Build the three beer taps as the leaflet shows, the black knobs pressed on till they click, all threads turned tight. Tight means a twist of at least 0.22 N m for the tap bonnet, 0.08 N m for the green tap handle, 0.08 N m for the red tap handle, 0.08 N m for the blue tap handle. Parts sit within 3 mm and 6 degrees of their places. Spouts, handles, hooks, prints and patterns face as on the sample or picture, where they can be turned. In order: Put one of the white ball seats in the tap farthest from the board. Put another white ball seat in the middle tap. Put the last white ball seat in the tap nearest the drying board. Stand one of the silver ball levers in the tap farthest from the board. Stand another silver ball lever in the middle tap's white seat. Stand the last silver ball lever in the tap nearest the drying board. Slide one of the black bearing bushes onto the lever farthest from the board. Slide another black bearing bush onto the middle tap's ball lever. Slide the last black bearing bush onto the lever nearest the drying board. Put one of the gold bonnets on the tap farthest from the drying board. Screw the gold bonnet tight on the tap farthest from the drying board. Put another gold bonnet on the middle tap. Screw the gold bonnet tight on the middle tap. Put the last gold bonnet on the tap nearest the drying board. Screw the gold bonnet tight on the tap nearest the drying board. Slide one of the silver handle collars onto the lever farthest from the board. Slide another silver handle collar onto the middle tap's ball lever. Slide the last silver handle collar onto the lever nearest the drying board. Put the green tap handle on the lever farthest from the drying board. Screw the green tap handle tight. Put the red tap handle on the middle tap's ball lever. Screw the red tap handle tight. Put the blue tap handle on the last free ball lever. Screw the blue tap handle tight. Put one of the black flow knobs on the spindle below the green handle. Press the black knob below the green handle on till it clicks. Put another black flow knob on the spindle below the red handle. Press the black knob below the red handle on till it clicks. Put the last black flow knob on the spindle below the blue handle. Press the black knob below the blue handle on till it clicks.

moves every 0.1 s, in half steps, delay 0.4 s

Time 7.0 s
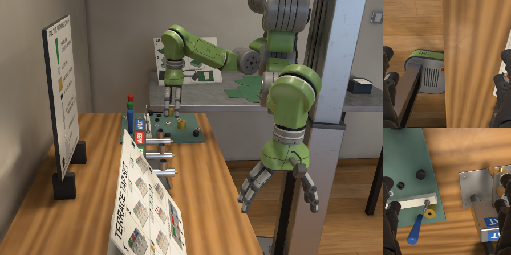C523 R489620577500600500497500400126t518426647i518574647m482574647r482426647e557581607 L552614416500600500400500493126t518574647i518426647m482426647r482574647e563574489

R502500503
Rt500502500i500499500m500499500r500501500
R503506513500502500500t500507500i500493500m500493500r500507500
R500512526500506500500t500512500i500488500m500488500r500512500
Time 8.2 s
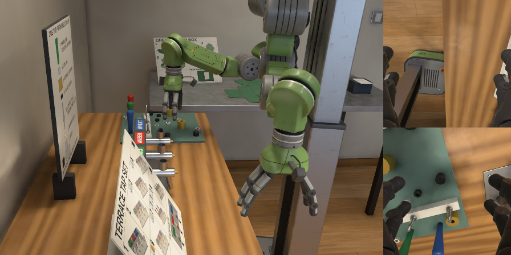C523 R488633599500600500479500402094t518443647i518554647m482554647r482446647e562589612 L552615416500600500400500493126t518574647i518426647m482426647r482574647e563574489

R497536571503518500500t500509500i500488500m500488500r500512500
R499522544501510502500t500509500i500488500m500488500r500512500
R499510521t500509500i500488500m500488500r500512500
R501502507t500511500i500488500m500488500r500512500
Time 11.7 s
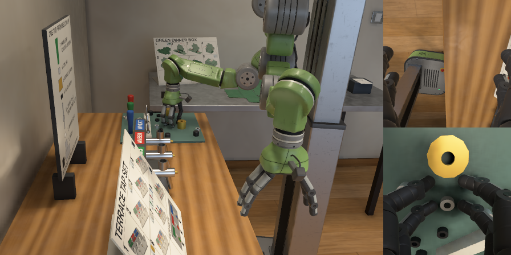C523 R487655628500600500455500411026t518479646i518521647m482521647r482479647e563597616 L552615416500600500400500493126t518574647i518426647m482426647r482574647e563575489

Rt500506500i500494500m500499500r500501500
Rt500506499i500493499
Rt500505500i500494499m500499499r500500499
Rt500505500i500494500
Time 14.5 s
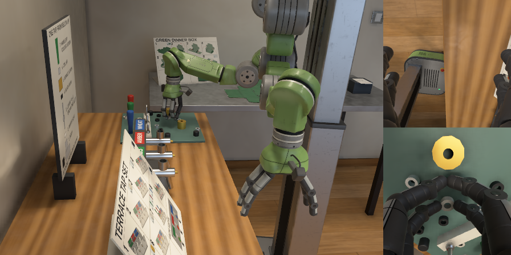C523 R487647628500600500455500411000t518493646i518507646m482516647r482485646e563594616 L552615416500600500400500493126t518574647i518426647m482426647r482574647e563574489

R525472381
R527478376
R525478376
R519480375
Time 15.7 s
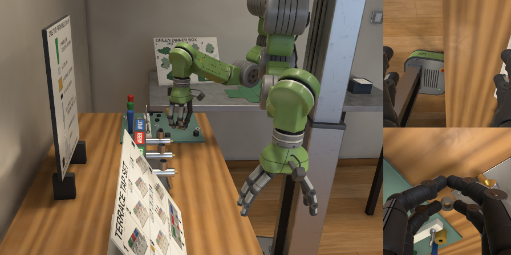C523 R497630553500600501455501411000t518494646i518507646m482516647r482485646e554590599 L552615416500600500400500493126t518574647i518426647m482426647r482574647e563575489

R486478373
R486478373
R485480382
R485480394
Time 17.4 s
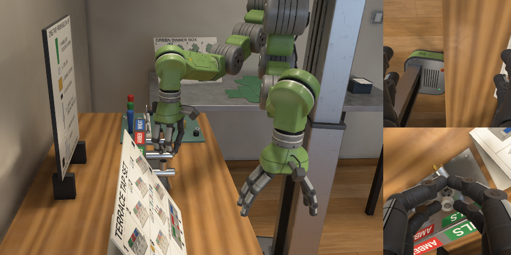C523 R490620491500600500455500411000t518494646i518507646m482516647r482485646e533567555 L552615416500600500400500493126t518574647i518426647m482426647r482574647e563574490

R502512503498500501500
R502526503495500504500
R502532506495500504500
R502528506495500504500
R502516503
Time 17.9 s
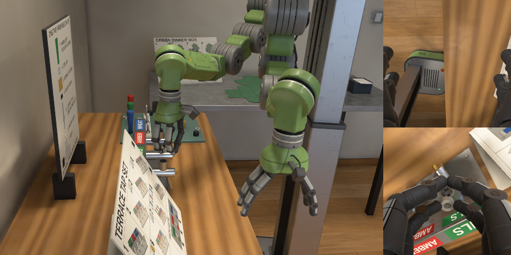C523 R490621491500600499455499411000t518494646i518507646m482516647r482485646e533568556 L552615416500600500400500493126t518574647i518426647m482426647r482574647e563574490

hold
R501498502
R502498503
hold
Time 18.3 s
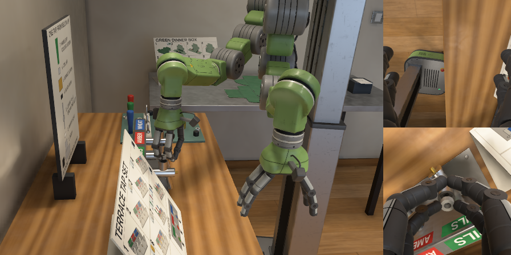C523 R490627492498600496455496411000t518494646i518507646m482516647r482485646e535572558 L552615416500600500400500493126t518574647i518426647m482426647r482574647e563574490

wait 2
Re503490500
R504500502
R504502502
R501502502
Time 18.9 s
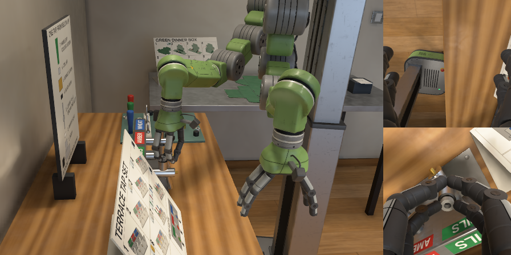C523 R490627492498600496455496411000t518494646i518507646m482516647r482485646e535572558 L552615416500600500400500493126t518574647i518426647m482426647r482574647e563574490

hold
hold
R501500502
hold
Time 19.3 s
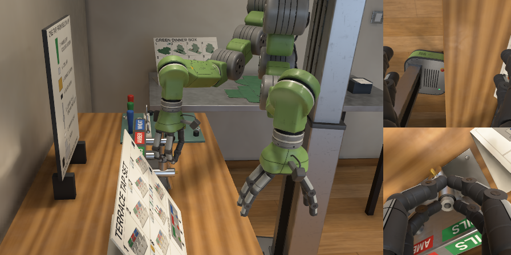C523 R490628492498600496455496411000t518494646i518507646m482516647r482485646e535572558 L552615416500600500400500493126t518574647i518426647m482426647r482574647e563574490

R504498502
R505500503
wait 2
R501500504
hold
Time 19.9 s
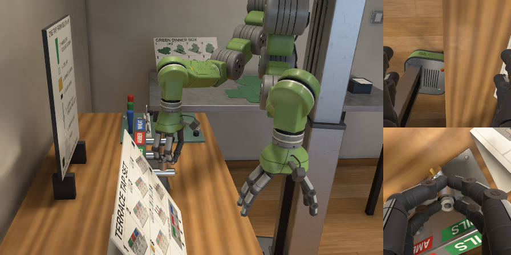C523 R490628492498600496455496411000t518494646i518507646m482516647r482485646e535572558 L552615416500600500400500493126t518574647i518426647m482426647r482574647e563574490

hold
R501500502m500494498
hold
hold
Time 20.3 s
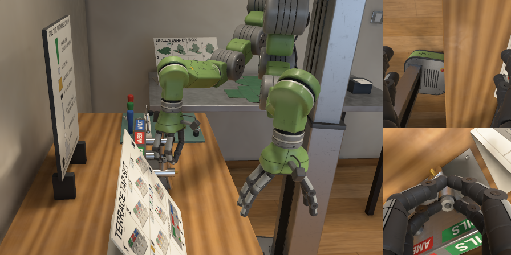C523 R490628492498600496455496411000t518494646i518507646m482516647r482485646e535572558 L552615416500600500400500493126t518574647i518426647m482426647r482574647e563574490

R502496503495500504500
R502492503491500505500
hold
hold
hold
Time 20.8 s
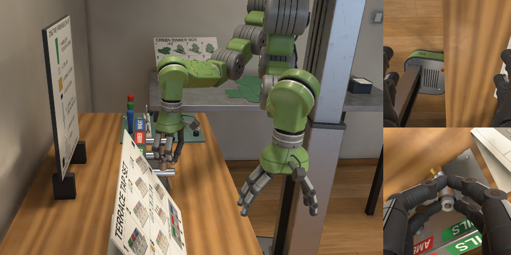C523 R490628492496600494455493411000t518494646i518507646m482516647r482485646e535573559 L552615416500600500400500493126t518574647i518426647m482426647r482574647e563575490

hold
R504500502
hold
R502500503
R502502503
hold
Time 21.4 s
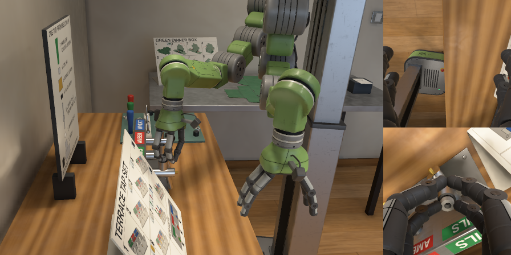C523 R490627492496600492455491411000t518494646i518507646m482516647r482485646e536575560 L552615416500600500400500493126t518574647i518426647m482426647r482574647e563574490

R501500502
hold
R503500500
R504500502
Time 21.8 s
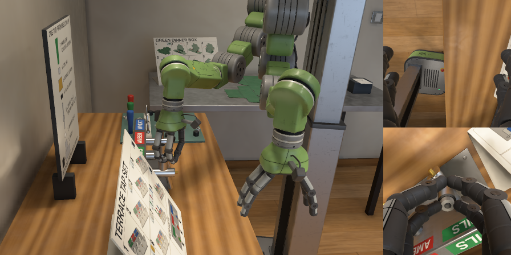C523 R490628492496600492455491411000t518494646i518507646m482516647r482485646e536575560 L552615416500600500400500493126t518574647i518426647m482426647r482574647e563574490

hold
hold
R504500505
hold
R501500504
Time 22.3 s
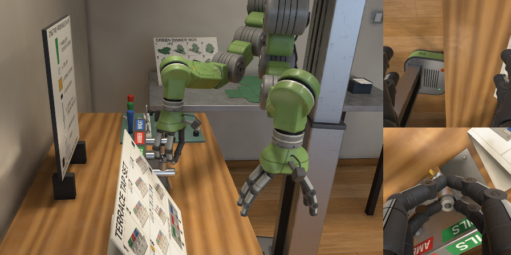C523 R490628492496600492455491411000t518494646i518507646m482516647r482485646e536575560 L552615416500600500400500493126t518574647i518426647m482426647r482574647e563575490

R500500503
R501502502
R503500500
hold
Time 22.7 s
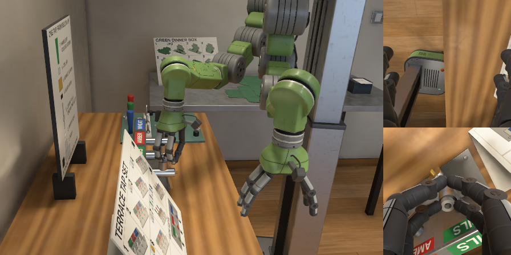C523 R490628492496600492455491411000t518494646i518507646m482516647r482485646e536575560 L552615416500600500400500493126t518574647i518426647m482426647r482574647e563574490

hold
R501500502
Rt500498500i500501499m500497498r500502499
Rt500490501i500509501m500502500r500497501
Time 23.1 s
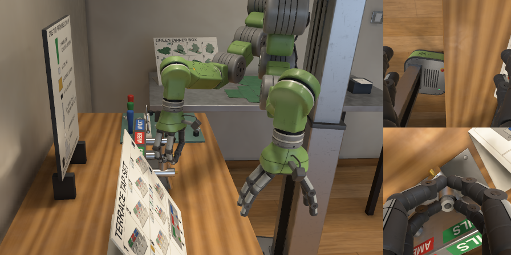C523 R490628492496600493455491411000t518494646i518507646m482516647r482485646e536575560 L552615416500600500400500493126t518574647i518426647m482426647r482574647e563575490

Rt500486501i500514501m500505500r500494501
Rt500488501i500513501m500506500r500494501
Rt500493500r500494500
Rm500502500r500497500
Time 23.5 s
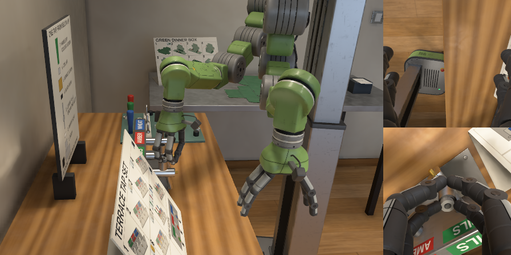C523 R490628492496600493455491411006t518488646i518511646m482517647r482484646e536575560 L552615416500600500400500493126t518574647i518426647m482426647r482574647e563575490

Rr500499500
hold
hold
R504486502
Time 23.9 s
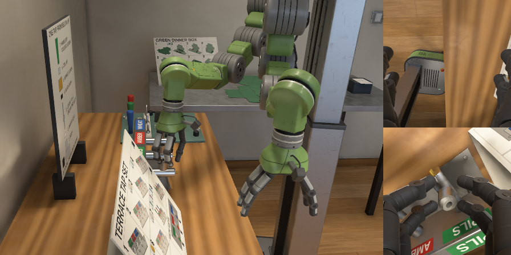C523 R490629492496600492455491411026t518479646i518521647m482522647r482478647e536575560 L552615416500600500400500493126t518574647i518426647m482426647r482574647e563574490

R502476503500496500500
R499478506500472500500
R499486508503446500500
R499492511504426499500
R497496515504414499500
R497498515506408501500
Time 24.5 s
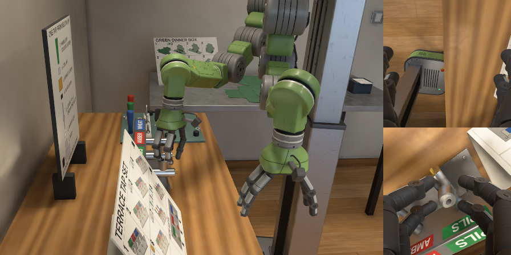C523 R490625492496600492463491407027t518479646i518521647m482522647r482478647e536574560 L552615416500600500400500493126t518574647i518426647m482426647r482574647e563574490

R500500516506406501500
R498496514504406502500
R498498514505410503500
R500498513505424503500
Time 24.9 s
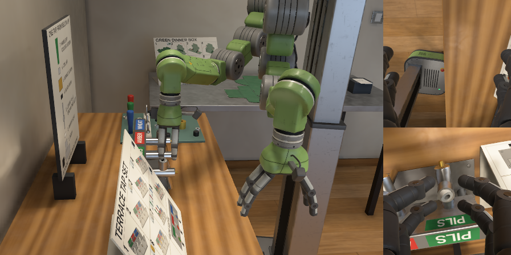C523 R489624495500600494516494401027t518479646i518521647m482522647r482478647e534571560 L552615416500600500400500493126t518574647i518426647m482426647r482574647e563574490

R500498510502442503500
R502498506501468502500
hold
R502498503500498500500
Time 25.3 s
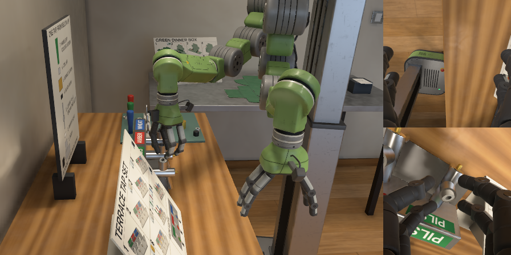C523 R488624498501600499579499438027t518479646i518521647m482522647r482478647e534569560 L552615416500600500400500493126t518574647i518426647m482426647r482574647e563574490

hold
hold
R501506502
R501514502
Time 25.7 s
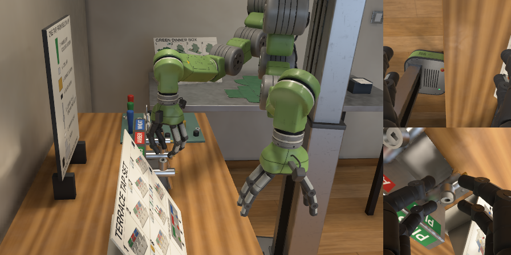C523 R488624498501600500587500451027t518479646i518521647m482522647r482478647e534569560 L552615416500600500400500493126t518574647i518426647m482426647r482574647e563574490

R502518503
R502516503
hold
hold
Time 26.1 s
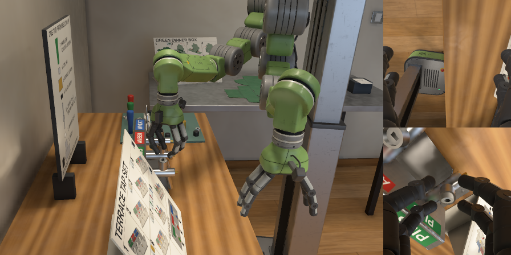C523 R488625498500600500587500451027t518479646i518521647m482522647r482478647e534569560 L552615416500600500400500493126t518574647i518426647m482426647r482574647e563574490

hold
hold
Rt500505500i500495500m500495500r500505500
hold
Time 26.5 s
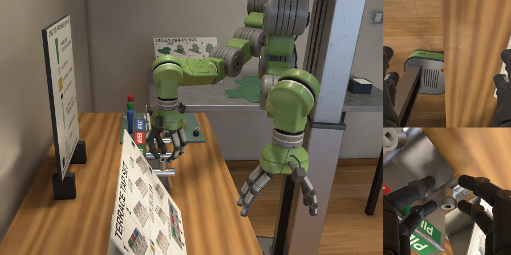C523 R488628498501600500587500451027t518479646i518521647m482522647r482478647e534570561 L552615416500600500400500493126t518574647i518426647m482426647r482574647e563574490

Rt500505500i500495500m500495500r500505500
Rt500505500i500495500m500495500r500505500
Rt500505500i500495500m500495500r500505500
Rt500505500i500495500m500495500r500505500
Rt500505500i500495500m500500499r500500499
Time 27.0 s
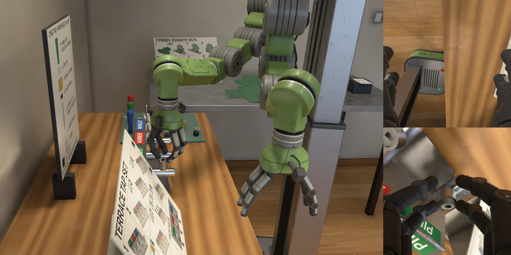C523 R488628498501600500587500451017t518484646i518517647m482517647r482483647e534570561 L552615416500600500400500493126t518574647i518426647m482426647r482574647e563574490

Rt500505500i500495500m500500499r500500499
Rt500505500i500495500
Rt500505500i500495500
Rt500501500i500499500m500499500
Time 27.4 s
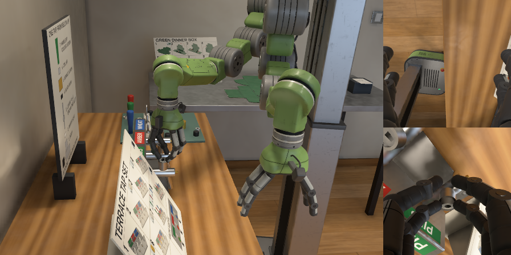C523 R488628498501600500587500451006t518489646i518512647m482516647r482485647e534570561 L552615416500600500400500493126t518574647i518426647m482426647r482574647e563574490

Rt500503498i500495497m500493498r500506498
Rt500506496i500489494m500488495r500512495
Rt500510495i500484492m500483493r500517494
R501494502t500503499i500494498m500493498r500507498
R501490502t500501500i500498499m500495499r500504499
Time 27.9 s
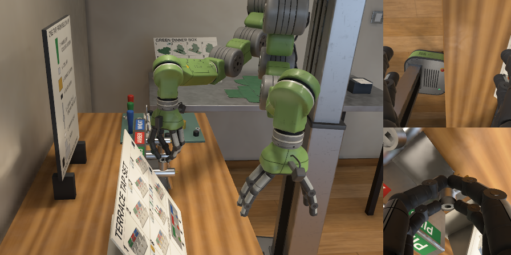C523 R488628498501600500587500451000t518494647i518508647m482516647r482484646e534570561 L552615416500600500400500493126t518574647i518426647m482426647r482574647e563574490

R501484502t500500499m500495498
R502484503t500502499i500497499m500496499r500502500
R502488503
R504494502r500501500
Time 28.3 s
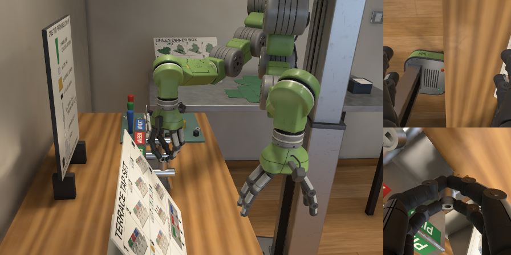C523 R488628498501600500587500451000t518494646i518506646m482515646r482486646e534570561 L552615416500600500400500493126t518574647i518426647m482426647r482574647e563574490

Rt500502501i500498501m500499502r500502502
Rm500498501r500502501
Rt500502500m500498501r500503501
R502498499500512500500i500497499m500495500r500505500
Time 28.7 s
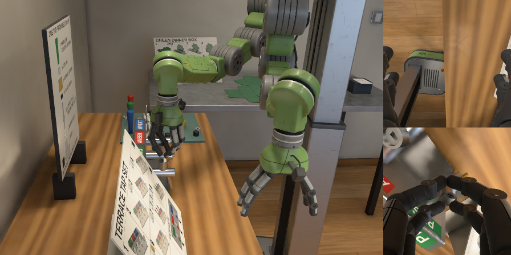C523 R488625498500600500587500450000t518494646i518507646m482510645r482490645e534569561 L552615416500600500400500493126t518574647i518426647m482426647r482574647e563574490

R502496493498530501500m500499500r500501500
R501496489498542501500t500506498i500492497m500496498r500505498
R496500485500544500500i500492497
R494506487500534500500m500496498
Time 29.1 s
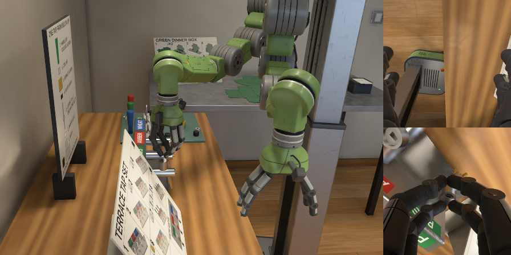C523 R488625498501600500586500449000t518494647i518507648m482508646r482492647e534569560 L552615416500600500400500493126t518574647i518426647m482426647r482574647e563574490

R497510492r500504498
R500510500t500504498
R504504505i500493497
R507500509
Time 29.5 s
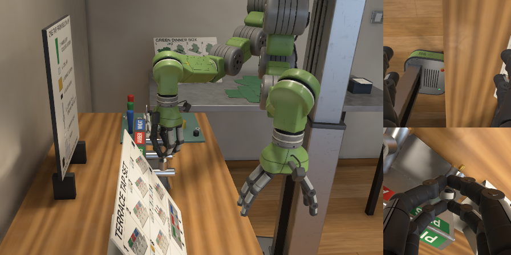C523 R487626495500600500566500425000t518495647i518507648m482507646r482493646e532567558 L552615416500600500400500493126t518574647i518426647m482426647r482574647e563575490

R509498508
R508498507
R508498507500502500500i500494497
Rt500504498
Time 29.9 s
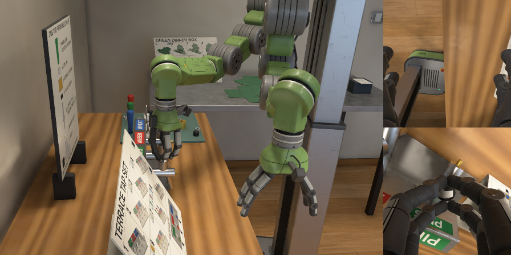C523 R488627495500600500565500424000t518494647i518506647m482507646r482494646e533568558 L552615416500600500400500493126t518574647i518426647m482426647r482574647e563574490

Rt500503498
hold
R504500505t500503498
hold
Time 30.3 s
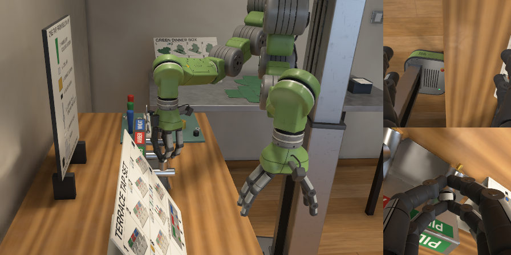C523 R489627496500600500564500424000t518494647i518507647m482507646r482494646e534570559 L552615416500600500400500493126t518574647i518426647m482426647r482574647e563574490

Ri500495498r500503499
Rm500497499
Rr500502499
Rt500503498
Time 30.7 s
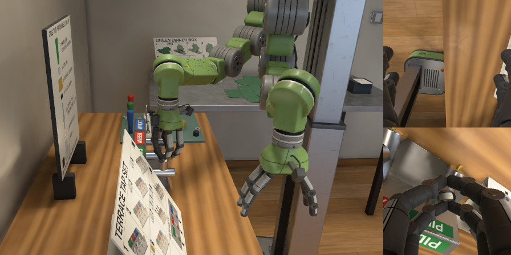C523 R489627496500600500564500424000t518494647i518506647m482507646r482494646e534570559 L552615416500600500400500493126t518574647i518426647m482426647r482574647e563574490

hold
Ri500496498
hold
hold
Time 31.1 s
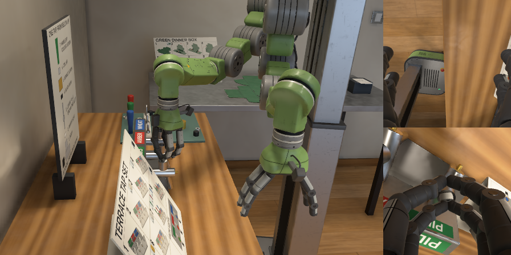C523 R489627496500600500564500424000t518494646i518506647m482507646r482494645e534570559 L552615416500600500400500493126t518574647i518426647m482426647r482574647e563574490

Ri500496498
hold
hold
hold
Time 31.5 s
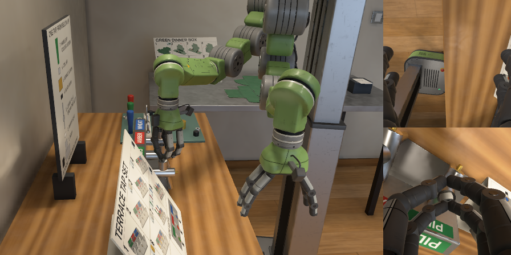C523 R489627496500600500564500424000t518494646i518506647m482507646r482494645e534570559 L552615416500600500400500493126t518574647i518426647m482426647r482574647e563574490

Rm500497498
Rt500502498
Rr500501499
Rt500502499m500497499
hold
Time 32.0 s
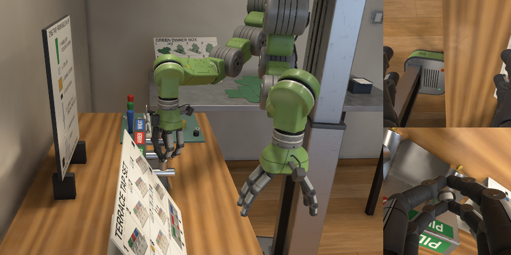C523 R489627496500600500564500424000t518494646i518506646m482507646r482494645e534570559 L552615416500600500400500493126t518574647i518426647m482426647r482574647e563574490

Rt500503499
hold
hold
R507498505
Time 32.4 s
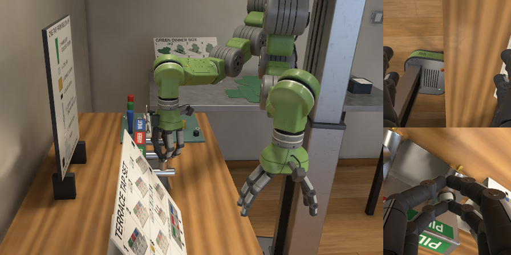C523 R489627496500600500564500424000t518493646i518506646m482507646r482494645e534570559 L552615416500600500400500493126t518574647i518426647m482426647r482574647e563574490

R508500507
R509500508m500498499
R509502508
R510506510
hold
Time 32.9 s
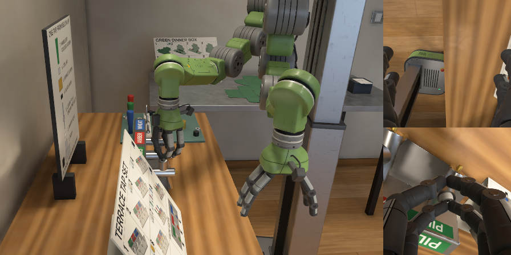C523 R489627496500600499564500424000t518493646i518506646m482507645r482494645e534570559 L552615416500600500400500493126t518574647i518426647m482426647r482574647e563574490

R507510509
Ri500497498
R506510508
hold
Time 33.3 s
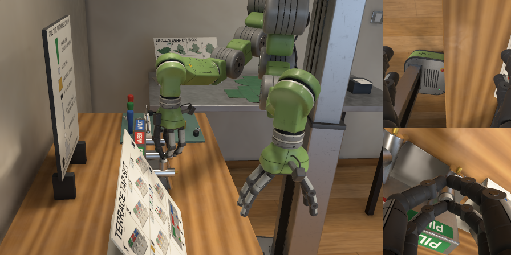C523 R490627497499600499564500424000t518493646i518506646m482506644r482494645e535571560 L552615416500600500400500493126t518574647i518426647m482426647r482574647e563574490

Ri500497499
Rt500502499r500501500
hold
R506506508
